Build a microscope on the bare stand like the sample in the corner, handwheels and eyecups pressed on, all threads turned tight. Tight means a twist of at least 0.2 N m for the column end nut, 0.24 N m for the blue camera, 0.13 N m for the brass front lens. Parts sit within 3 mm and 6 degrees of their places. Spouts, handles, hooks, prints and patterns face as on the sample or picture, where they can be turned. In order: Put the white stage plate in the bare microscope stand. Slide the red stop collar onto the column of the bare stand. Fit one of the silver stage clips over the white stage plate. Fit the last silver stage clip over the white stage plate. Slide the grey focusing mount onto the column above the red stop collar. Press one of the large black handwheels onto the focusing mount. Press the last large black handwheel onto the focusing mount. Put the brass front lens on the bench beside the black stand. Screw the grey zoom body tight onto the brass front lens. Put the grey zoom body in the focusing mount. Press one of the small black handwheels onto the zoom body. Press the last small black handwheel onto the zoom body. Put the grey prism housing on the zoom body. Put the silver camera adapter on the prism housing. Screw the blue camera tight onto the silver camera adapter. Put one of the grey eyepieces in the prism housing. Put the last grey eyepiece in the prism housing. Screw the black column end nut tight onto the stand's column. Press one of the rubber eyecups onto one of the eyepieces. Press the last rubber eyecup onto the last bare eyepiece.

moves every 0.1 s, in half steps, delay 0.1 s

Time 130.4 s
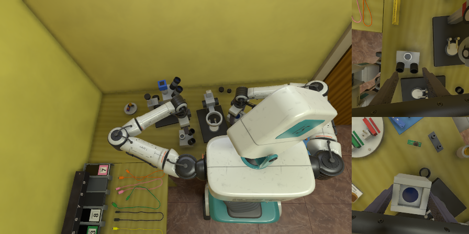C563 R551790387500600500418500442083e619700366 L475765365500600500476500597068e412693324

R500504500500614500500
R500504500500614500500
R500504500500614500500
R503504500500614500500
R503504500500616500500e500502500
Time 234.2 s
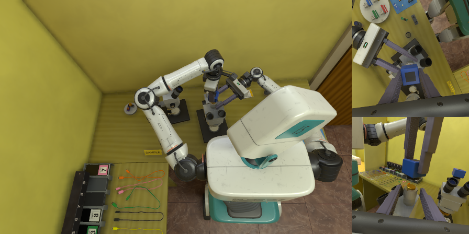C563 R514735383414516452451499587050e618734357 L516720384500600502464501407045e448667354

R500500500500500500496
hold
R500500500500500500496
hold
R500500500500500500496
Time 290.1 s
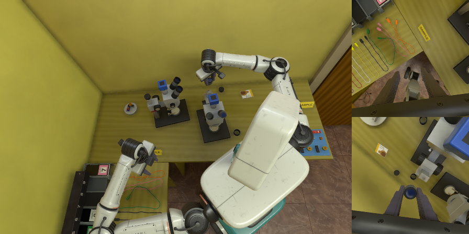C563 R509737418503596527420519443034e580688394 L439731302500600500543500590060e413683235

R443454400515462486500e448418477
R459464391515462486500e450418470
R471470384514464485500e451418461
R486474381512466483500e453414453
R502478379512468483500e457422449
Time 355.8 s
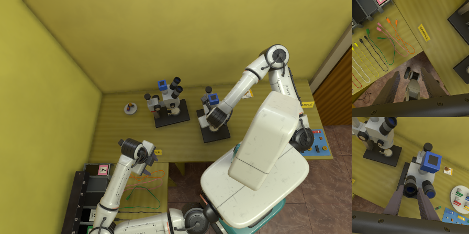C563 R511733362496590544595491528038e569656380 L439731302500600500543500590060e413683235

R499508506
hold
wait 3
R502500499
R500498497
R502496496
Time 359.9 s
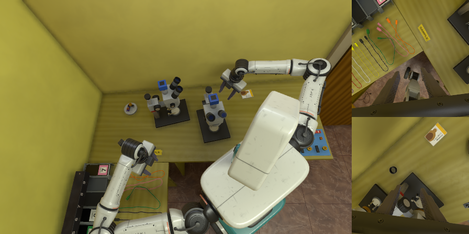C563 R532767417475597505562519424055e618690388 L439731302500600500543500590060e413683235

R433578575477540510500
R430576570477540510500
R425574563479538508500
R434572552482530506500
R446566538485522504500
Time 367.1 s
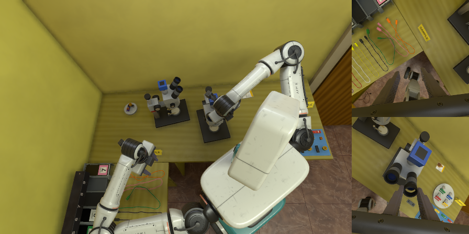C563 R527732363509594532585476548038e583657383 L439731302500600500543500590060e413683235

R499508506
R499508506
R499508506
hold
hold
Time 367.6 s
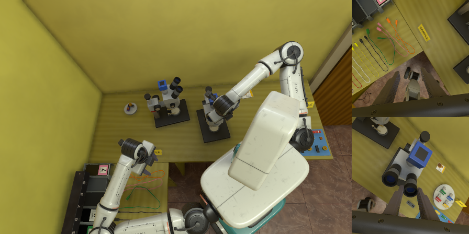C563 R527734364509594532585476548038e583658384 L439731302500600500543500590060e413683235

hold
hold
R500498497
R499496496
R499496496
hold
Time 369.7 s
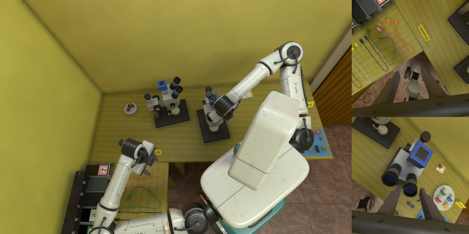C563 R527734364508594532584476549052e583658384 L439731302500600500543500590060e413683235

R500452480501500502508
R511442467
R522444459
R523454463
R517466472499500498500
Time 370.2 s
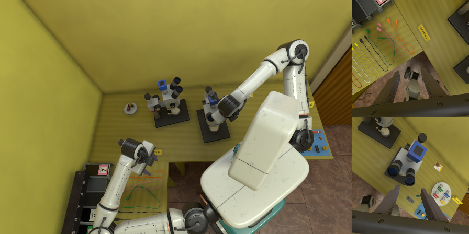C563 R530720356507594533584477549060e585651379 L439731302500600500543500590060e413683235

R509482486
hold
hold
hold
hold
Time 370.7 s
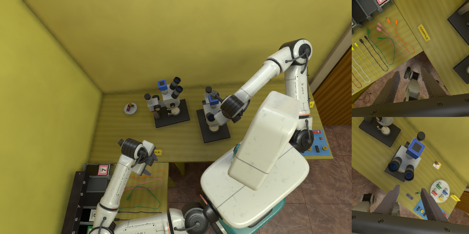C563 R532718354508594533584476549060e585650378 L439731302500600500543500590060e413683235

hold
hold
hold
hold
hold
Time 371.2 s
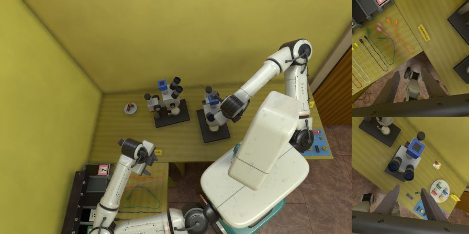C563 R532718354508594533584476549060e585650378 L439731302500600500543500590060e413683235

done
